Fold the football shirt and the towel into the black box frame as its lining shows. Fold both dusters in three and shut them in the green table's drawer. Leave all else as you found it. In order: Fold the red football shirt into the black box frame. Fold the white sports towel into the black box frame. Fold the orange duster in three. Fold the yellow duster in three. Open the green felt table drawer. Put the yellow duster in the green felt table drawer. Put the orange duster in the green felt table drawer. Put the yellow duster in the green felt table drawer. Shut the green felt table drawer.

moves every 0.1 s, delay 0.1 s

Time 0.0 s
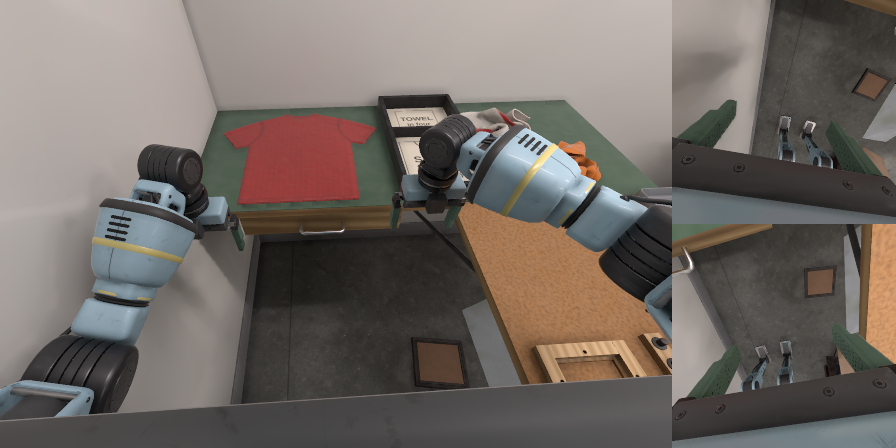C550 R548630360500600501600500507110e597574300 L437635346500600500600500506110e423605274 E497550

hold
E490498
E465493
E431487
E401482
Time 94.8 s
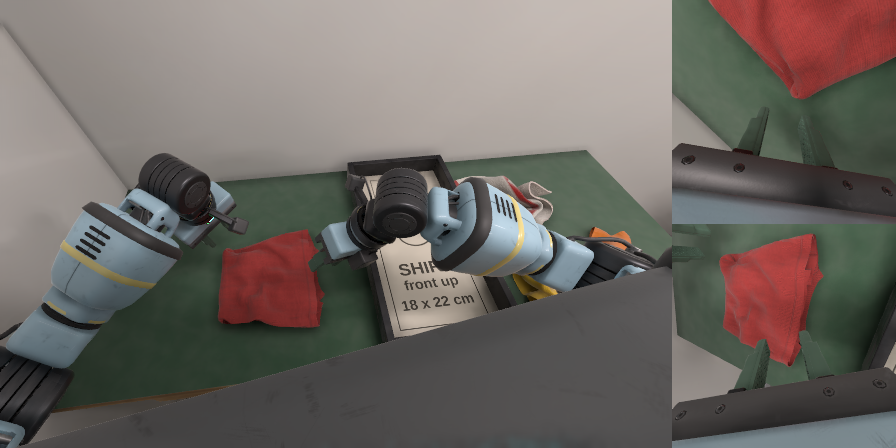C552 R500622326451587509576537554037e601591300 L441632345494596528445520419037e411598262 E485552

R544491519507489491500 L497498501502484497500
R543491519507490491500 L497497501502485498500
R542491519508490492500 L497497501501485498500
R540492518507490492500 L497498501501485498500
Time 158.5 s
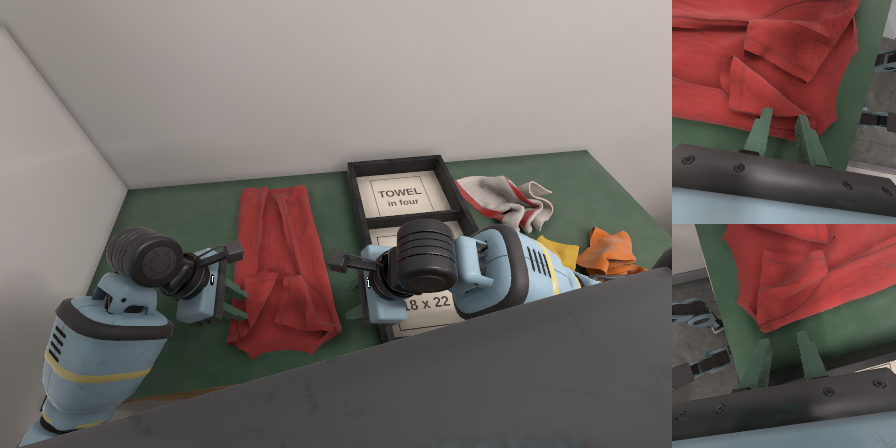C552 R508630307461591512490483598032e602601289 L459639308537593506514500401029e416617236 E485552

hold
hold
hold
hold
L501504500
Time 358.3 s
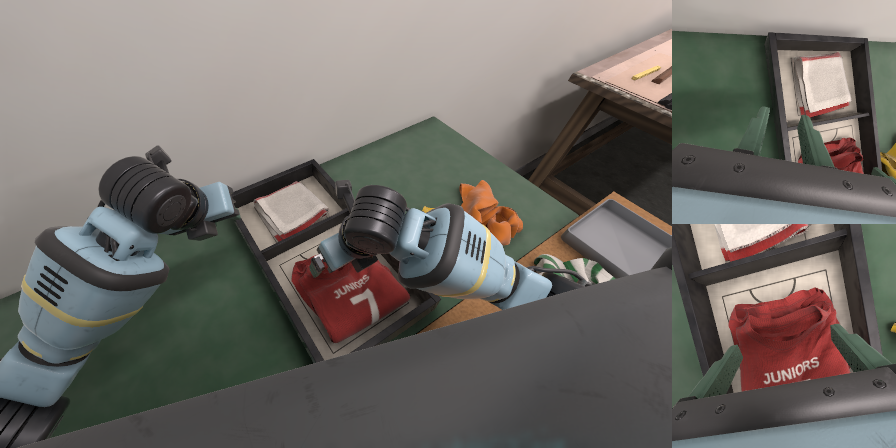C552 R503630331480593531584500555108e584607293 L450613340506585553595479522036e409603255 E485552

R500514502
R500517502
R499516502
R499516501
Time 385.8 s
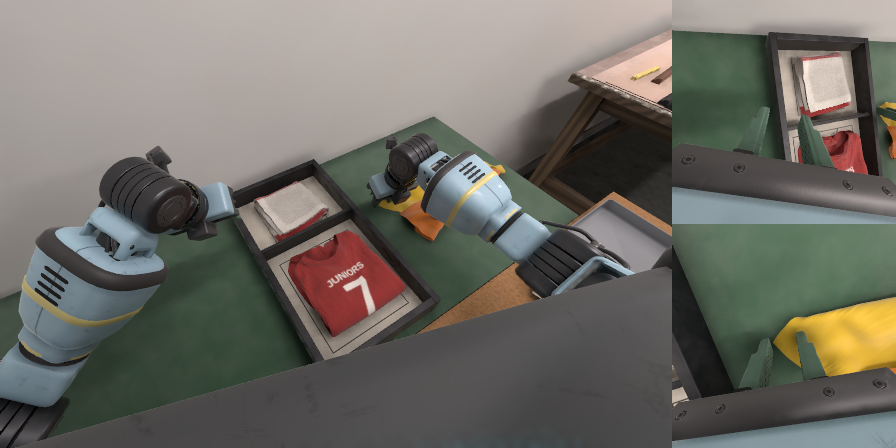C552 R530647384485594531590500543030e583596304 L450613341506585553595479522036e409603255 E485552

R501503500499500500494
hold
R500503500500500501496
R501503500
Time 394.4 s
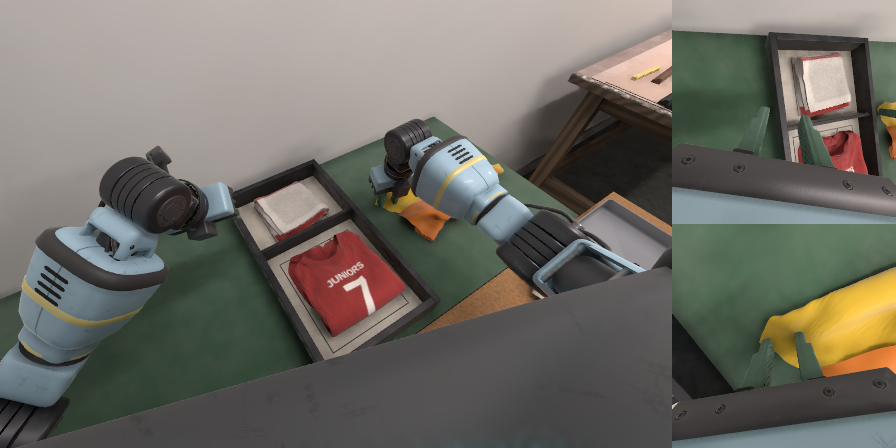C552 R534648384496599515596500529027e576592309 L450613341506585553595479522036e409603255 E485552

hold
R501504500500500500496
hold
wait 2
R500504499500500500495
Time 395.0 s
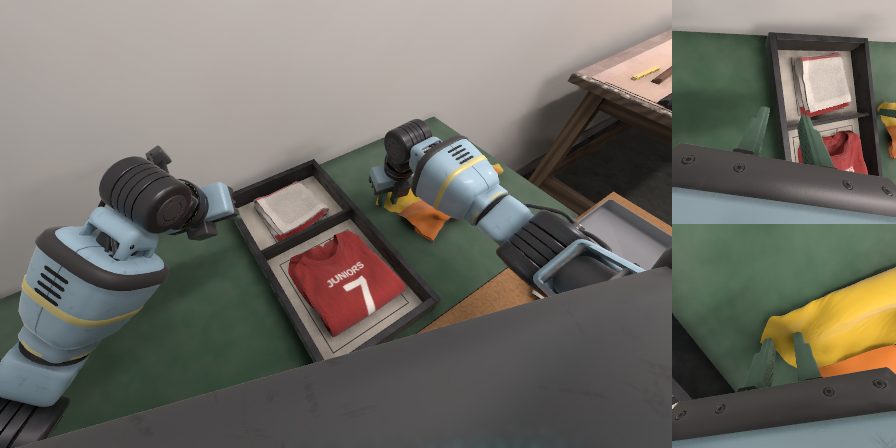C552 R534648384495599516596500529023e576592309 L450613341506585553595479522036e409603255 E485552

hold
hold
hold
R501504499499500500496
hold
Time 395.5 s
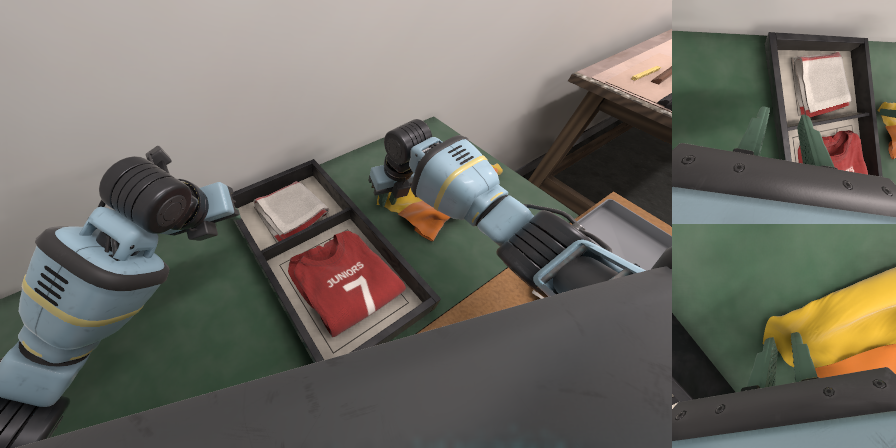C552 R534648384495599516596500529016e576592309 L450613341506585553595479522036e409603255 E485552

hold
hold
R501504500500500499495
hold
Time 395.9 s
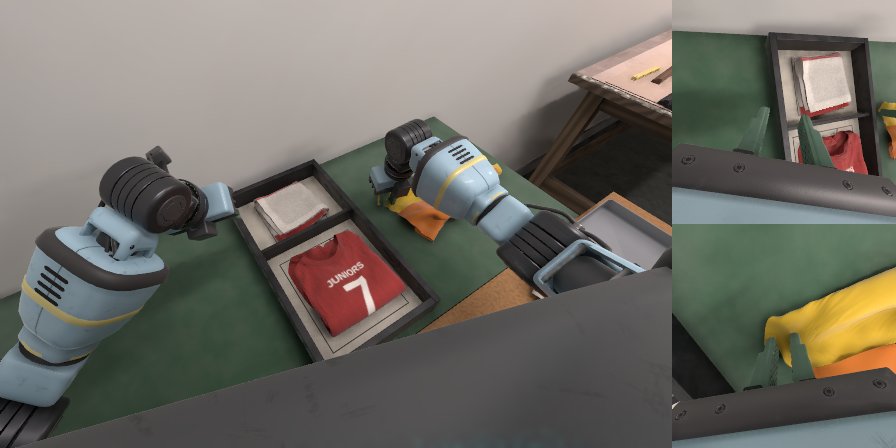C552 R534648384496599516596500530011e576592309 L450613341506585553595479522036e409603255 E485552

hold
hold
R500504499500500500497
hold
hold
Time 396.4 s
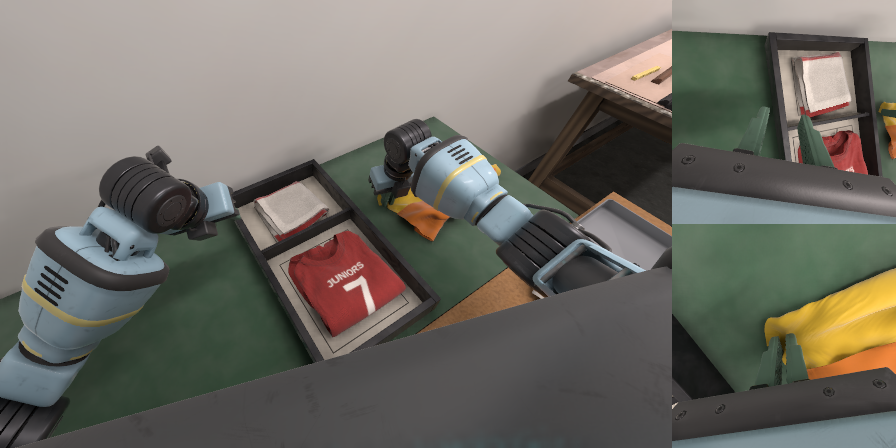C552 R534648384496599516596499530007e576592309 L450613341506585553595479522036e409603255 E485552

hold
R501504500499500500497
hold
R501504499500500500507
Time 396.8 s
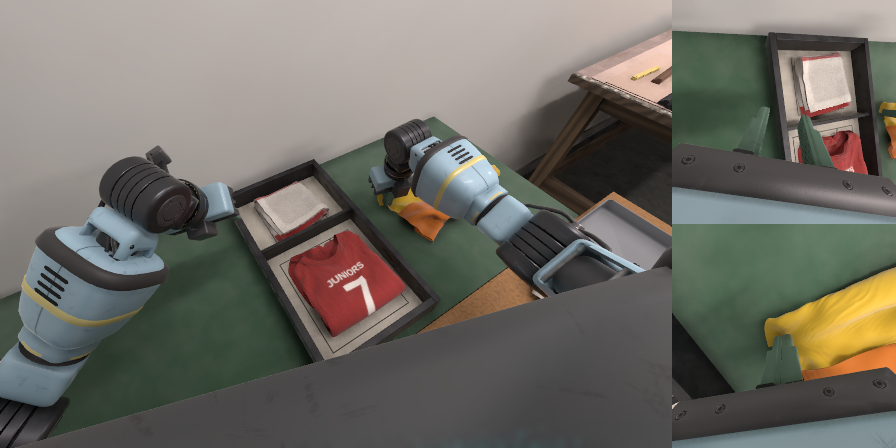C552 R534648384496599515595500530000e576592309 L450613341506585553595479522036e409603255 E485552

hold
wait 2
R500505499499500500495
hold
R500504499
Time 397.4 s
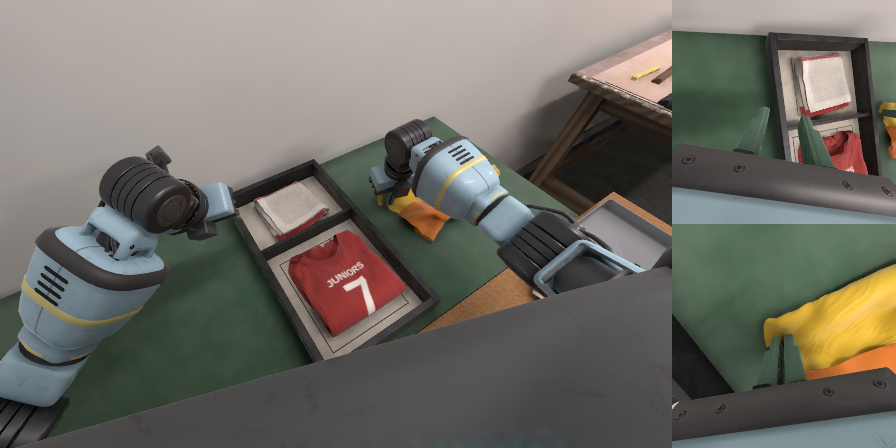C552 R534648384495599516595500530000e576592309 L450613341506585553595479522036e409603255 E485552

hold
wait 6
R502497501
R502489502
R501482503
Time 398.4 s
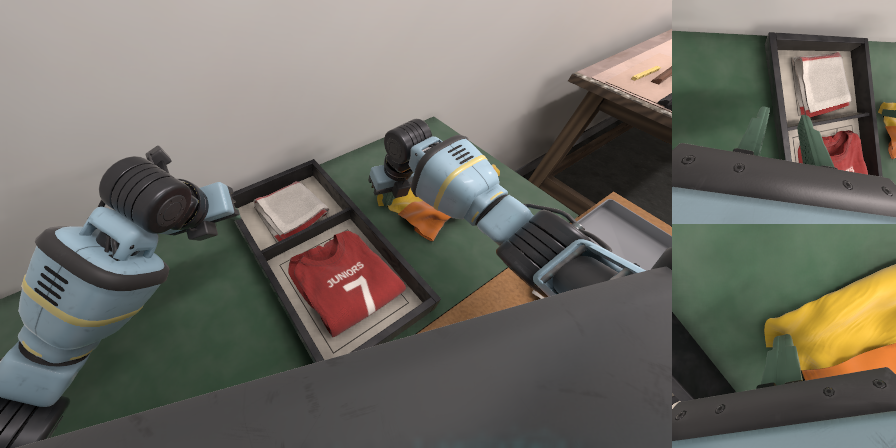C552 R534647384496599515595500530000e576591309 L450613340506585553595479522036e409603255 E485552

R500482502
R500490501
R500497501
hold
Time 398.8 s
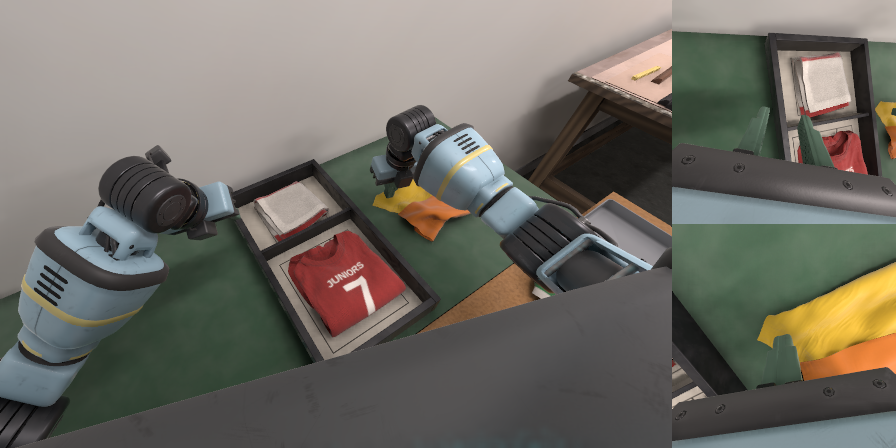C552 R534641385496599515596500530000e577590310 L450613341506585553595479522036e409603255 E485552

hold
R500502499500500500514
R500505499500499499527
R500506499
R499506500499499500526
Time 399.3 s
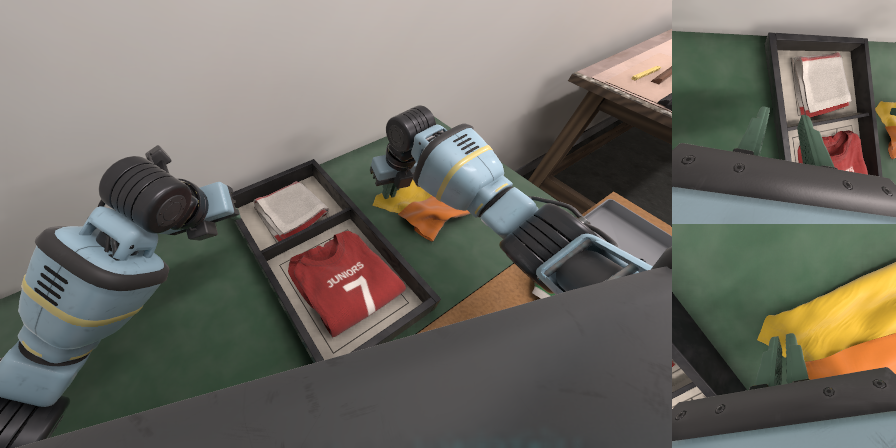C552 R534642385496599515595499530014e576590310 L450613341506585553595479522036e409603255 E485552

R499506500499499500500
R499505499500499499514
R499505499500499499500
R499505499499499500500
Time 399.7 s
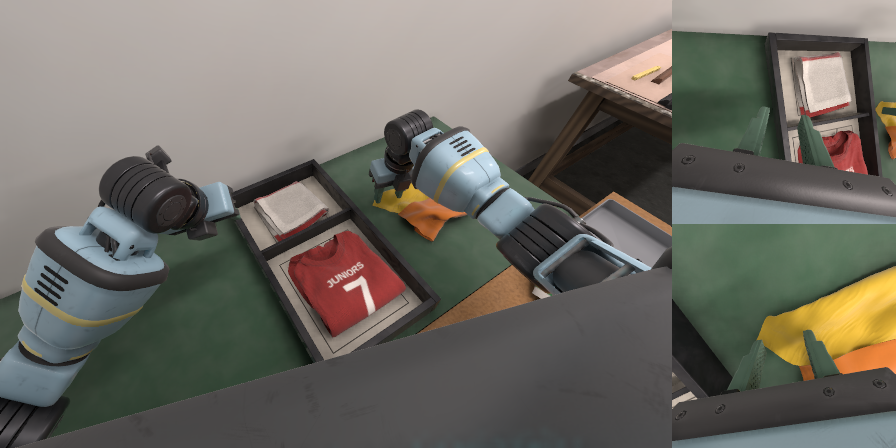C552 R534644384497599514595498532054e575591310 L450613341506585553595479522036e409603255 E485552

R500503500499499500500
hold
hold
hold
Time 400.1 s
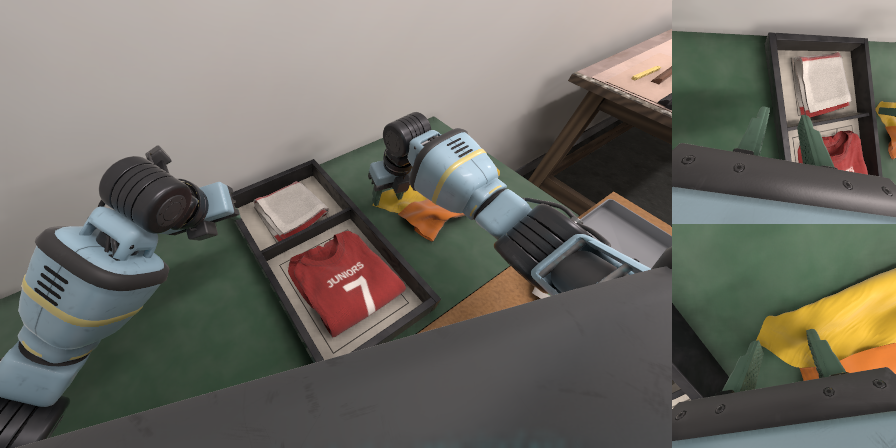C552 R534645385497599513594499533054e575590310 L450613341506585553595479522036e409603255 E485552

R500501500
R500503500
R500504500
R500504499
R500504500
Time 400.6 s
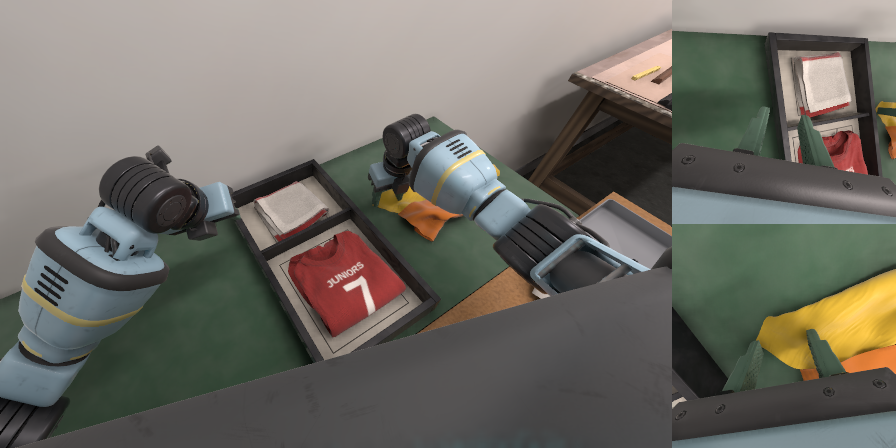C552 R534647384497599513594499533054e574591310 L450613341506585553595479522036e409603255 E485552

R500504500
R500503500
R500503500
R500504500
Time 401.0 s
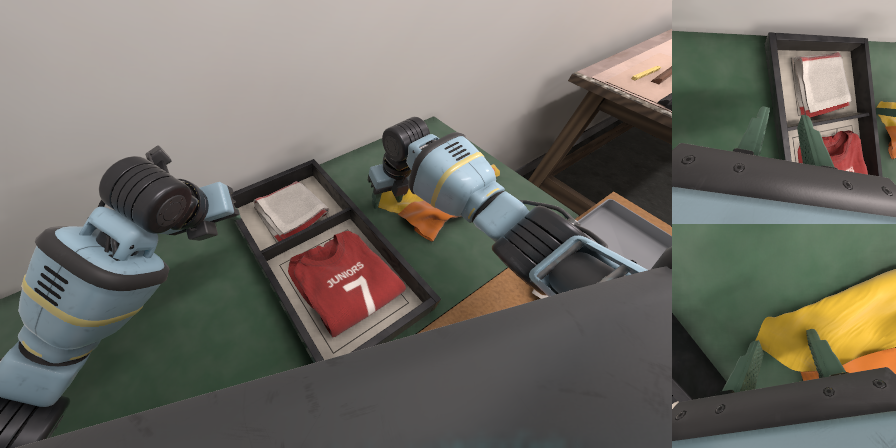C552 R534648384497599513594499533054e574591310 L450613341506585553595479522036e409603255 E485552

R500504500
R500505500
hold
R500504500
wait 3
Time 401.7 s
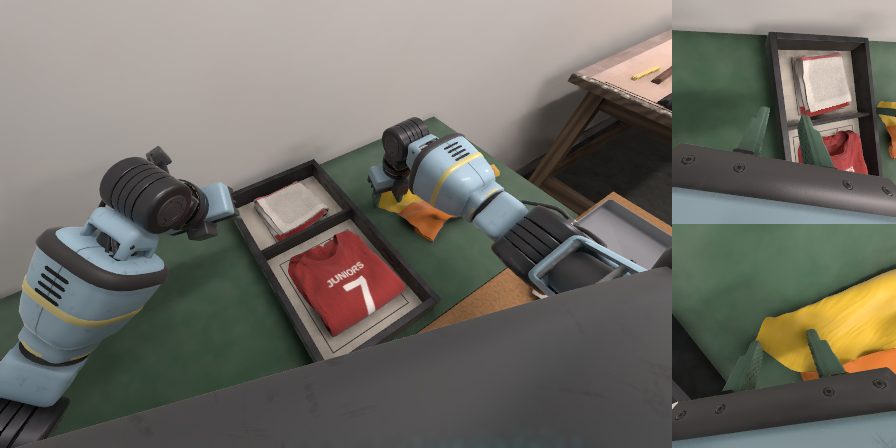C552 R534648385497599514594499533054e574591310 L450613341506585553595479522036e409603255 E485552

R500503500500500500495
hold
R501504500
hold
R501503500500500500495
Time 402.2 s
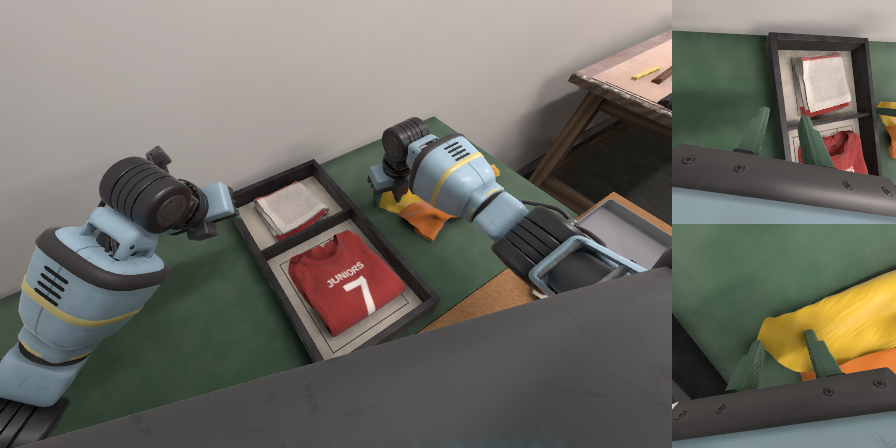C552 R534648385497599514594499533050e574591310 L450613341506585553595479522036e409603255 E485552

hold
R501504500
hold
R501504500500500500495
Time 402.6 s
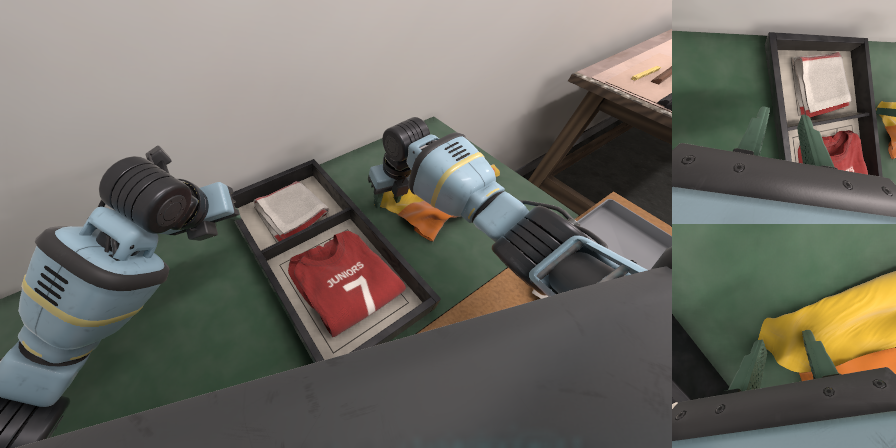C552 R534648385497599514594499533045e574591310 L450613341506585553595479522036e409603255 E485552

hold
R501504500
hold
R501503500500500500495
hold
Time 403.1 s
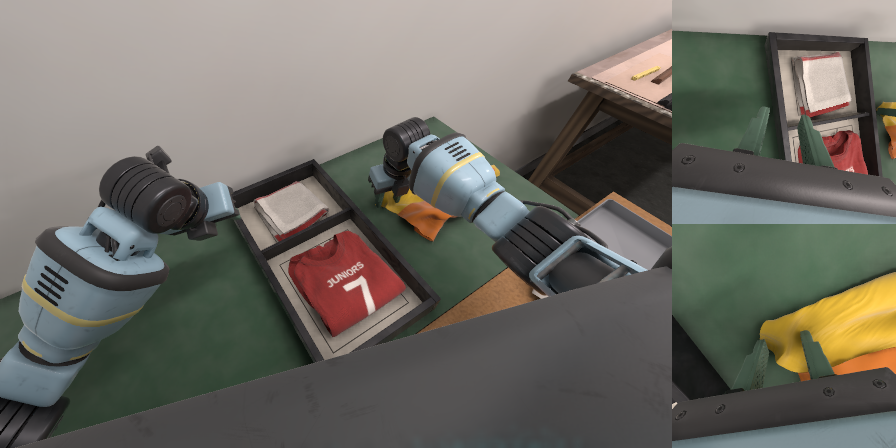C552 R534648385497599514594498533036e574591310 L450613341506585553595479522036e409603255 E485552

R501504500
hold
R501504500499500500495
hold
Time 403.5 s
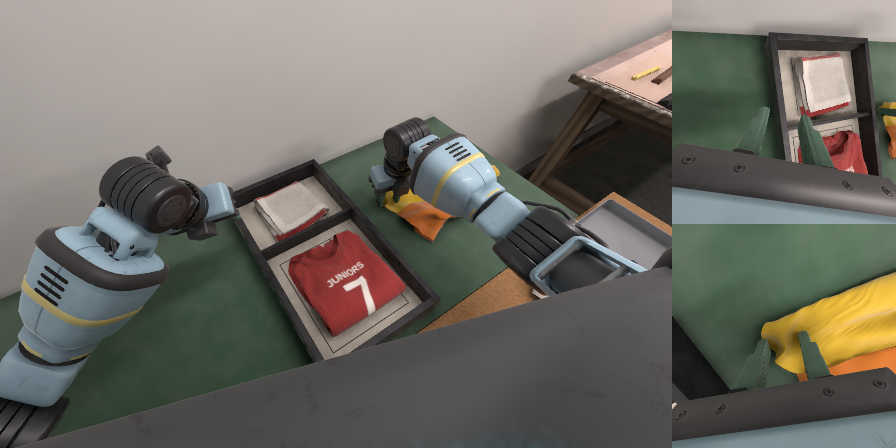C552 R534648385497599514594498533031e574591310 L450613341506585553595479522036e409603255 E485552

R501504500
R501504500500500500500
R501504500500500500496
hold
hold
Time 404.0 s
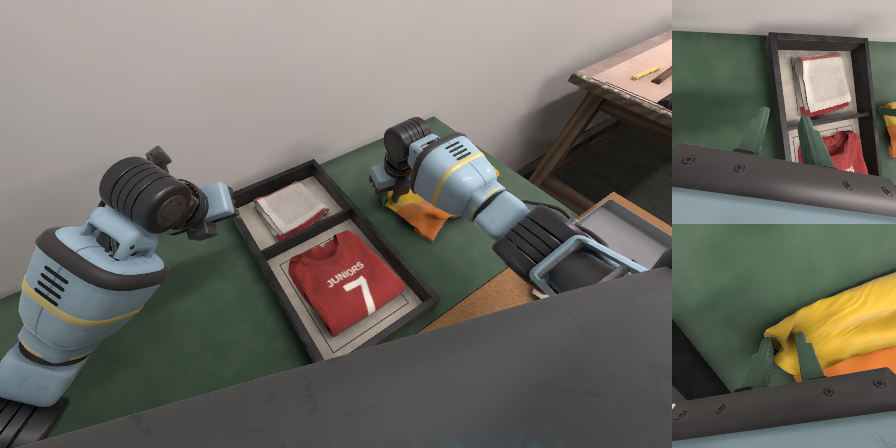C552 R535648385497599514594498533027e574591310 L450613341506585553595479522036e409603255 E485552

hold
R501504500500500500495
hold
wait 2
R501504499500500500495
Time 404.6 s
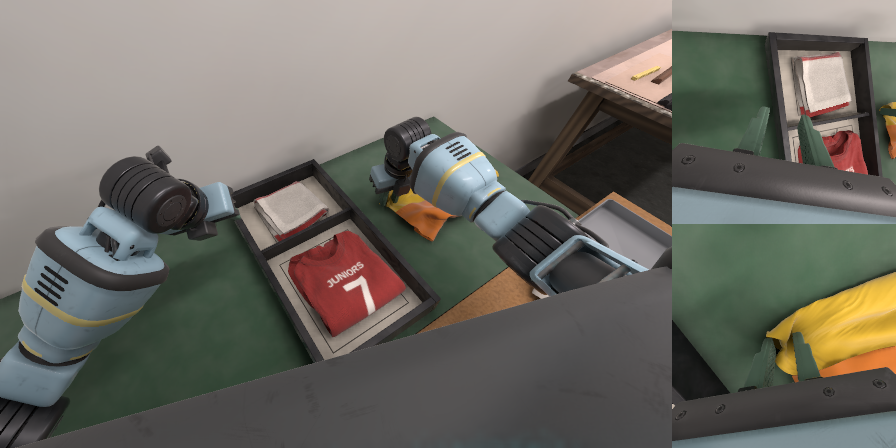C552 R535648385497599514594498533023e574591310 L450613341506585553595479522036e409603255 E485552

hold
hold
hold
R501504500499500501495
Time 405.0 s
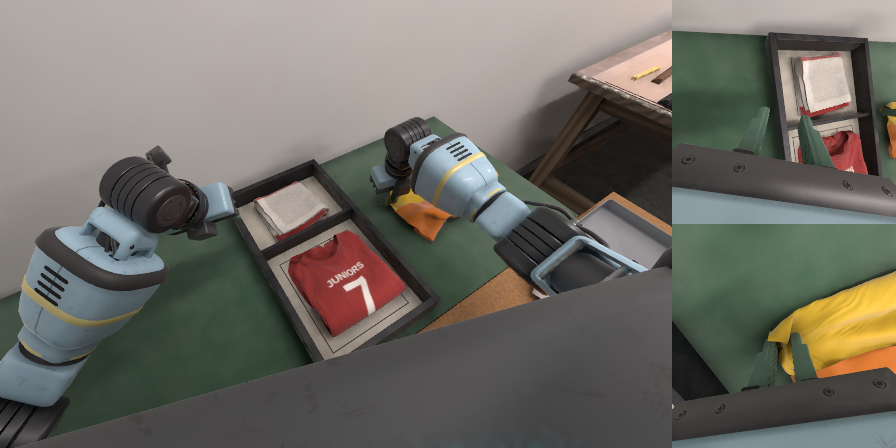C552 R535648385497599515594498533018e575591310 L450613341506585553595479522036e409603255 E485552

hold
hold
hold
R501504499500500500496
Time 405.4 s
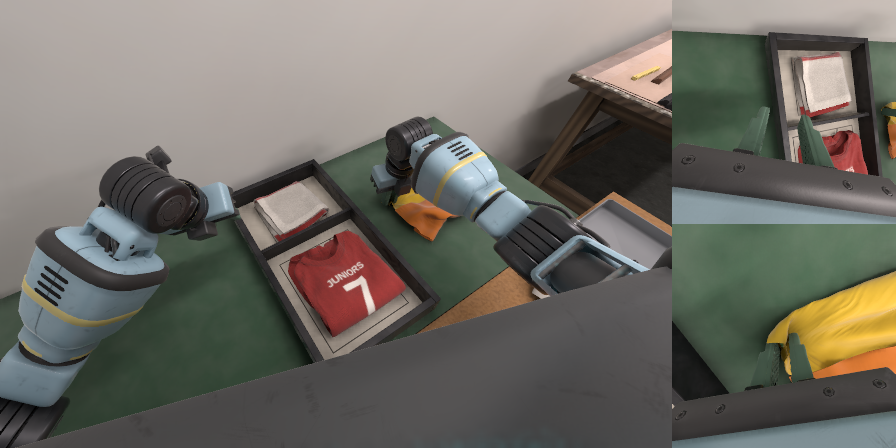C552 R535648385497599514594499533014e575591310 L450613341506585553595479522036e409603255 E485552

hold
R500504499499500500497
hold
hold
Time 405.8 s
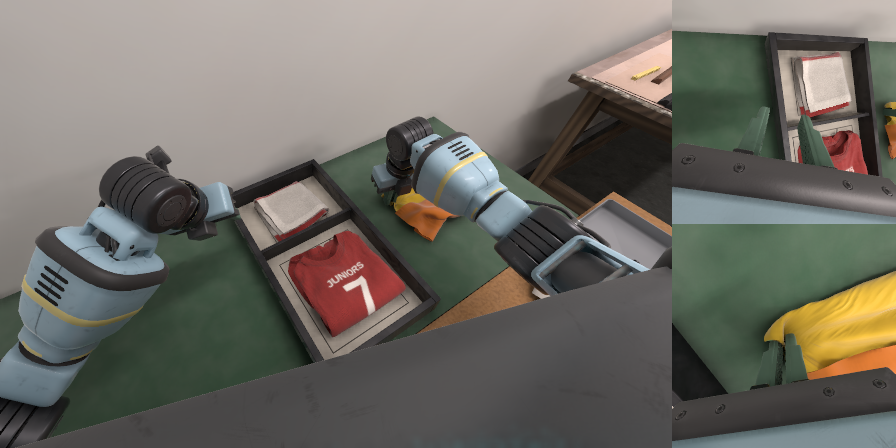C552 R536648386497599514594498533006e575591310 L450613341506585553595479522036e409603255 E485552

R500504499
hold
hold
R501504500
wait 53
R500502501
R500498502
R499495502500500500495
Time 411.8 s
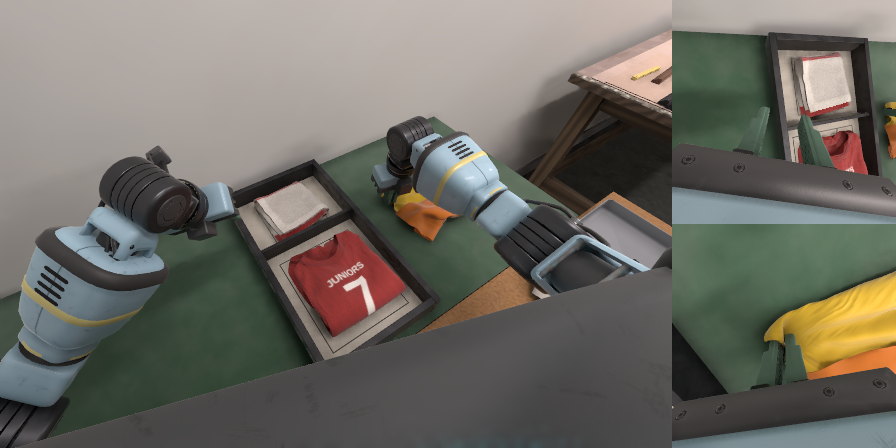C552 R536648386497599513594499533005e574590310 L450613341506585553595479522036e409603255 E485552

R499492503501500500500
R500484508504500501500
R500475513508499503500
R500470515510498504500
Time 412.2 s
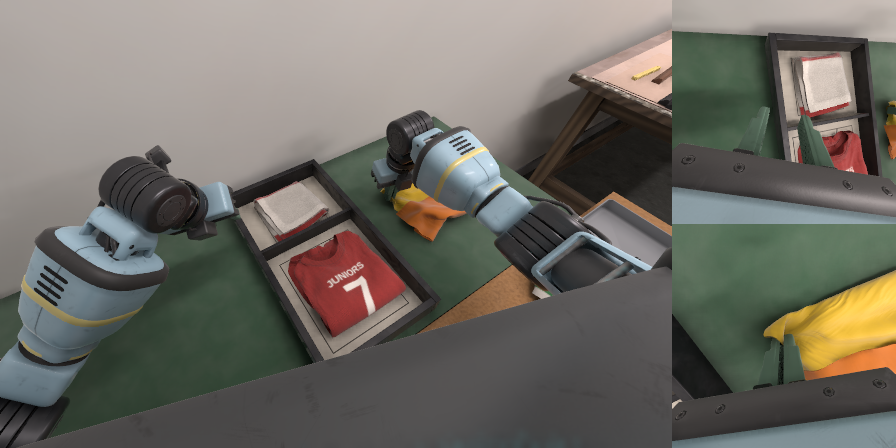C552 R536642388496598518594498533002e576589311 L450613341506585553595479522036e409603255 E485552

R500470515510498505500
R500470516510499505500
R499473515509499504500
R500484509506499502500
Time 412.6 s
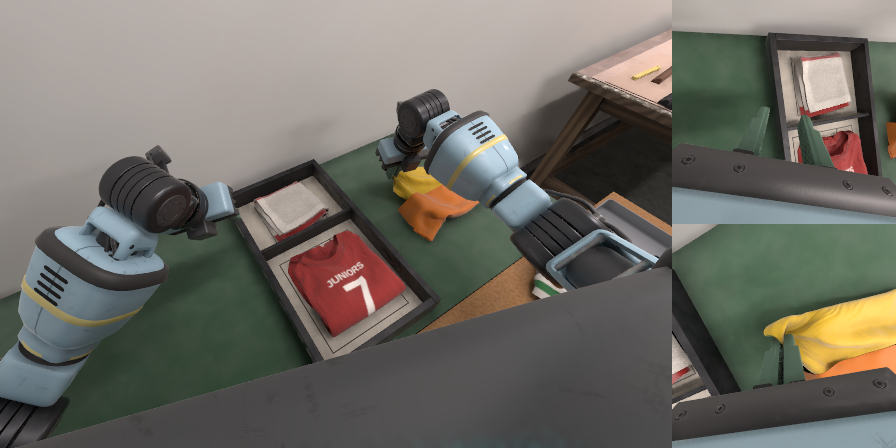C552 R535630394489595530594500535002e580588311 L450613341506585553595479522036e409603255 E485552

hold
R500500500
hold
hold
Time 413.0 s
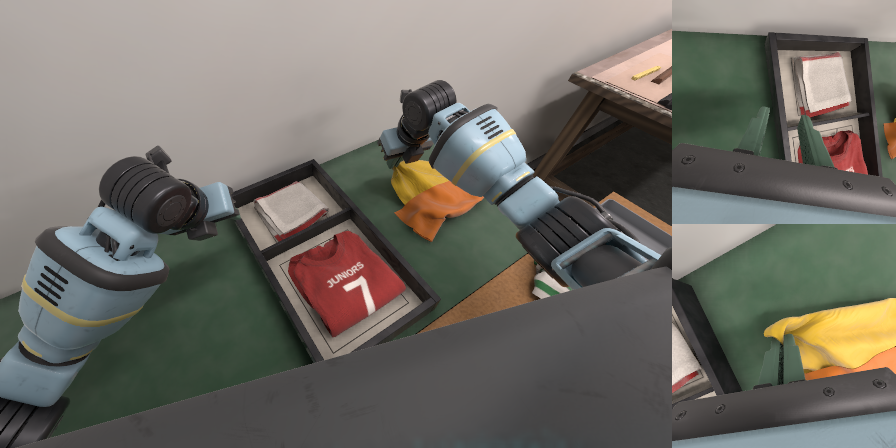C552 R535626396487593535593499536002e581587311 L450613341506585553595479522036e409603255 E485552

hold
R498486511506500502500
R497470522512501505500
R497463526514502506500
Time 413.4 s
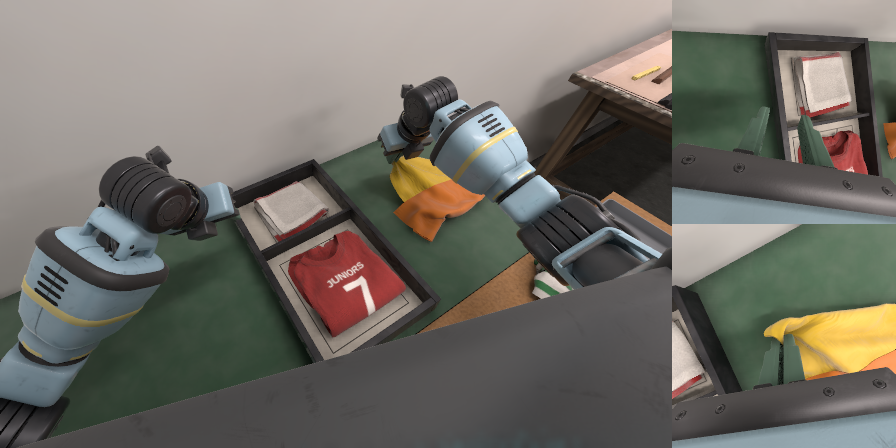C552 R534620401484589543594500535002e582586312 L450613341506585553595479522036e409603255 E485552

R497465526514502505500
R496465526514501505500
R497463525514501505500
R499462516512501505500
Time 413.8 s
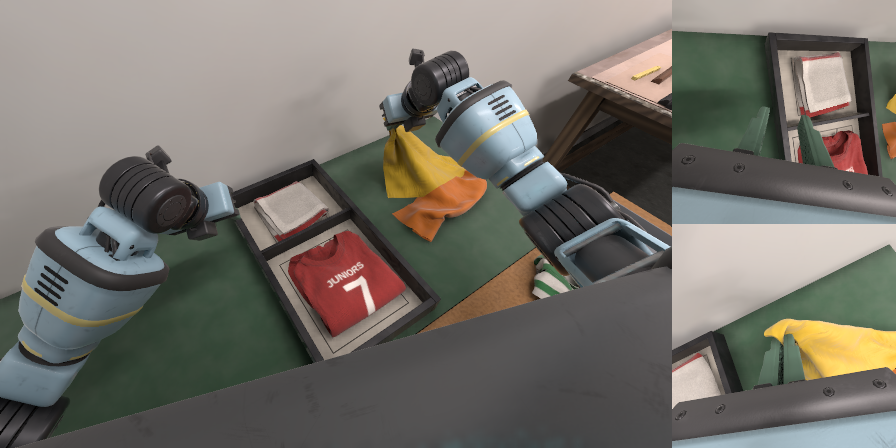C552 R533606411479578559594500534002e582584313 L450613341506585553595479522036e409603255 E485552

R501461508511500504500
R502460504510500503500
R501461503509500503500e509491502
R501460503508500503500
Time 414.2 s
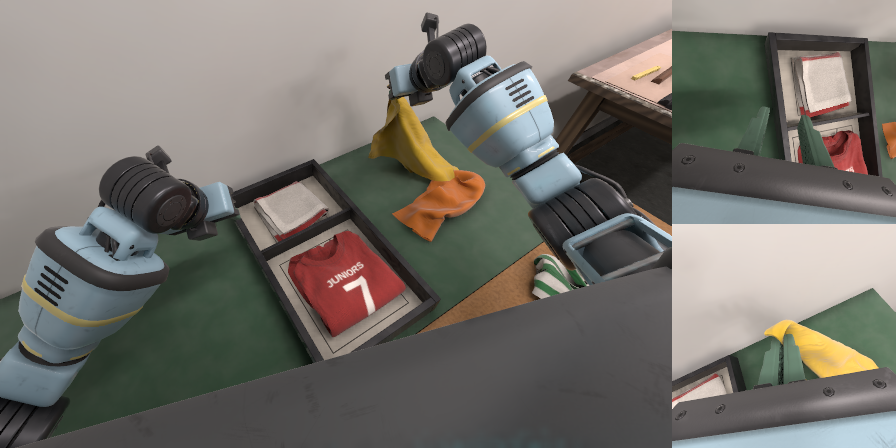C552 R533589414475566571594500533002e584581314 L450613341506585553595479522036e409603255 E485552

R502460503508500503500
R501461503509500503500
R501461502509500503500
R498465494507499502500
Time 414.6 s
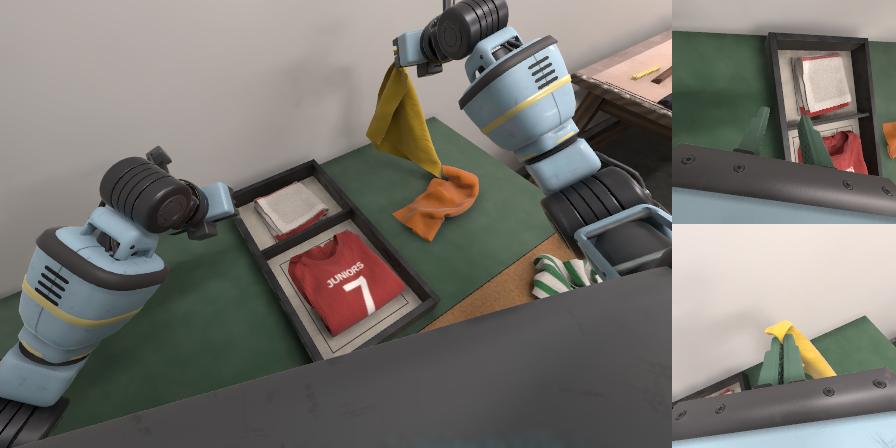C552 R534571416472555578594500533002e586578315 L450613341506585553595479522036e409603255 E485552

R494469485505497502500
R492472482505497502500
R491472482505497502500
R491472481505497502500
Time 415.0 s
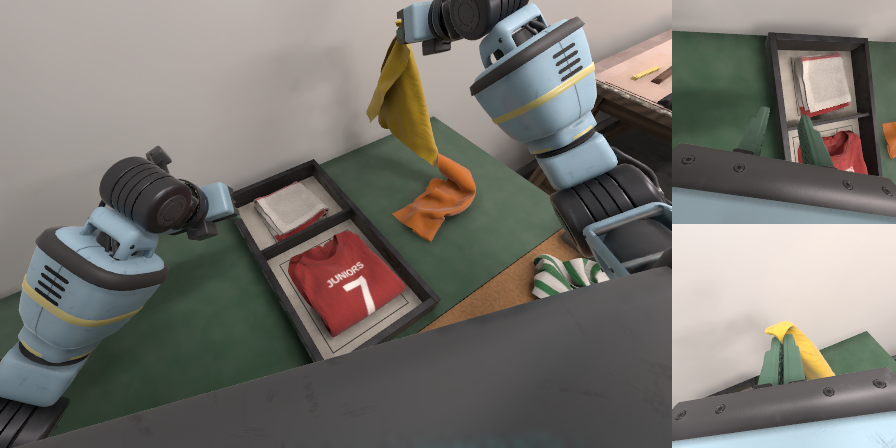C552 R531556408467547582593500537002e589576315 L450613341506585553595479522036e409603255 E485552

R492471481505497503500
R492472482505496502500
R491471482505496502500
R491471482505497502500
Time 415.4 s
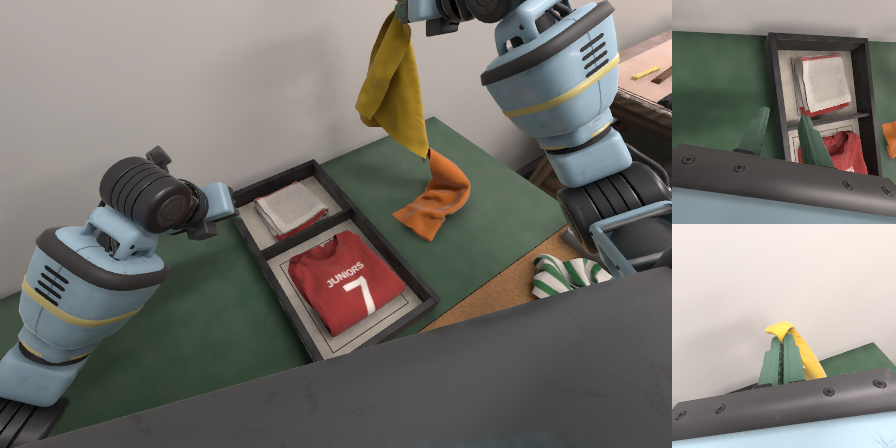C552 R527543400461539584591500542002e590574315 L450613341506585553595479522036e409603255 E485552

R492472481505497502500
R492472481505497502500
R492474483504497502500
R494484490
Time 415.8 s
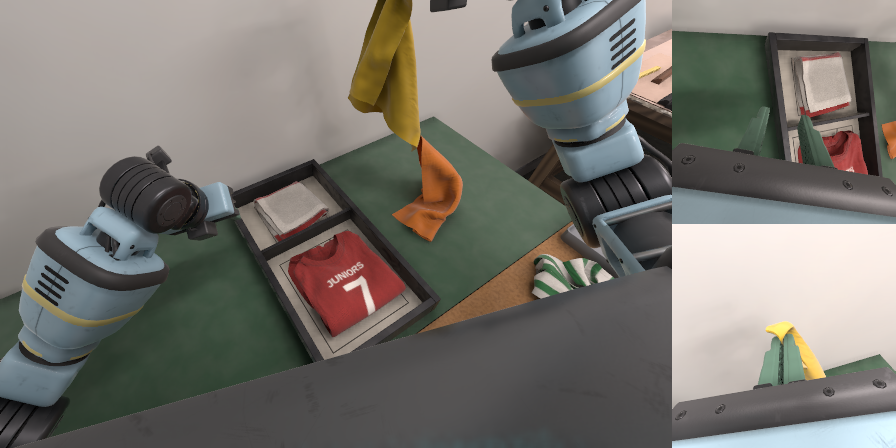C552 R525533393458533584589500545002e590573316 L450613341506585553595479522036e409603255 E485552

R498495497501499501500
hold
hold
hold
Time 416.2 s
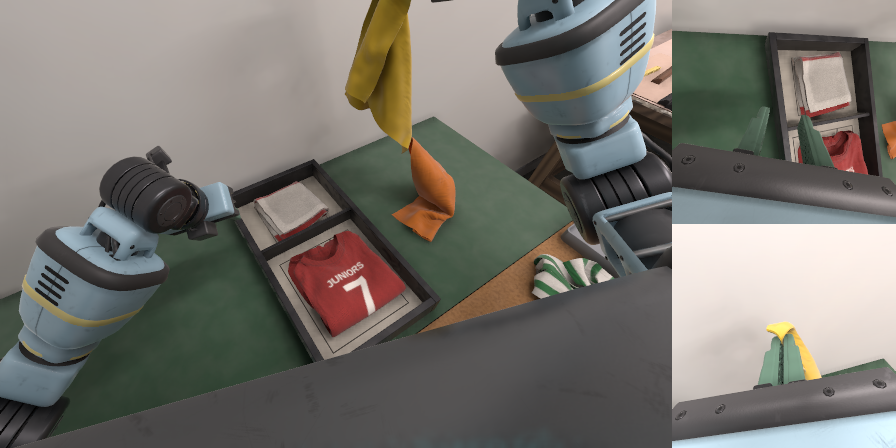C552 R524530391456531584589500546002e590572316 L450613341506585553595479522036e409603255 E485552

hold
hold
hold
hold
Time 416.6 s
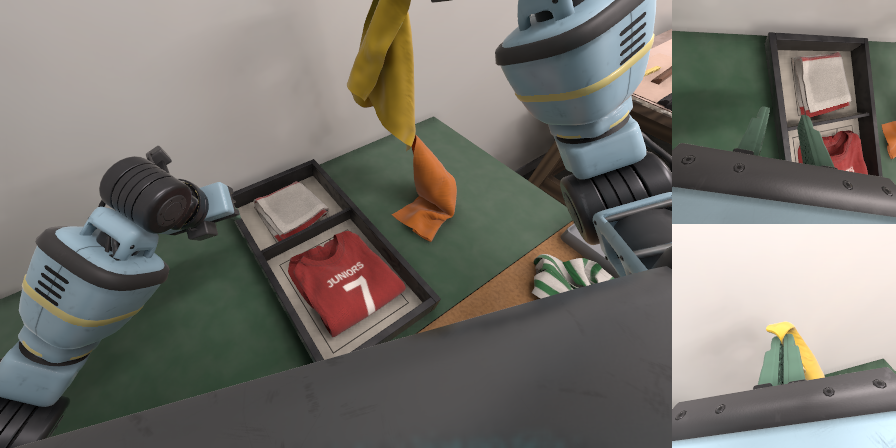C552 R524530391456531584589500546002e590572316 L450613341506585553595479522036e409603255 E485552

hold
hold
hold
hold
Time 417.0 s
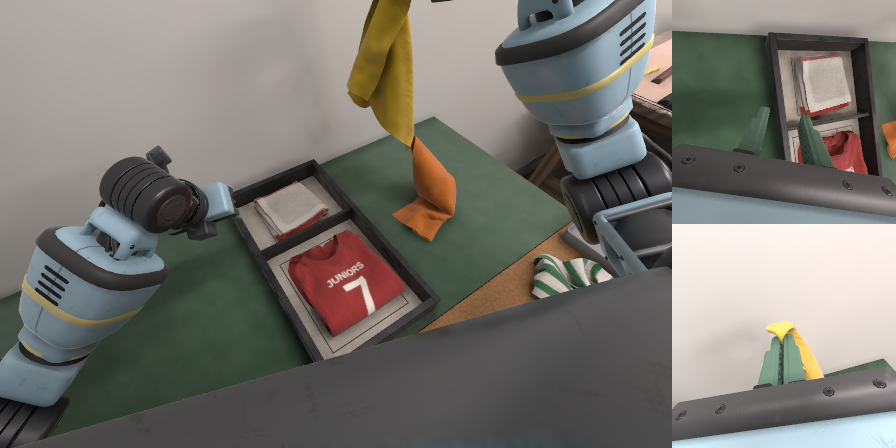C552 R524530391456531584589500546002e590572316 L450613341506585553595479522036e409603255 E485552

hold
hold
hold
hold
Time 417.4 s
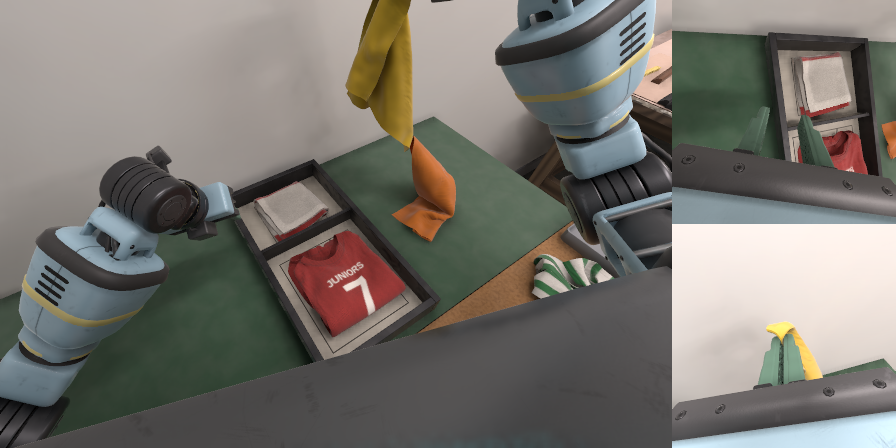C552 R524530391456531584589500546002e590572316 L450613341506585553595479522036e409603255 E485552

hold
hold
hold
hold
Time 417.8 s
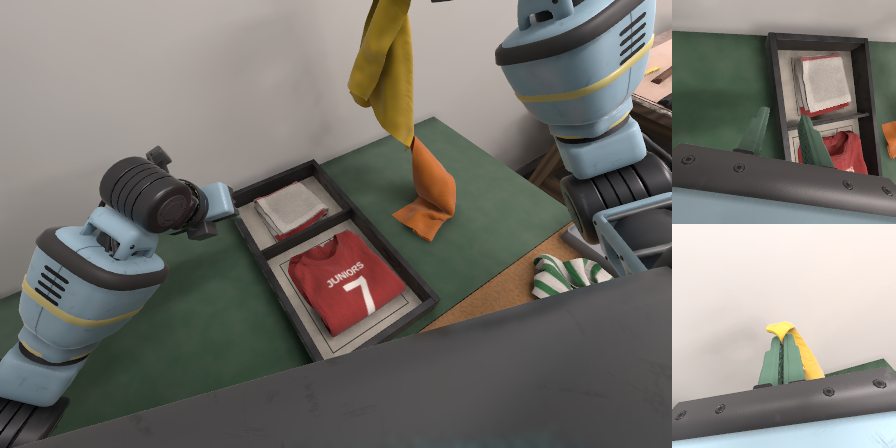C552 R524530391456531584589500546002e590572316 L450613341506585553595479522036e409603255 E485552

hold
hold
hold
hold
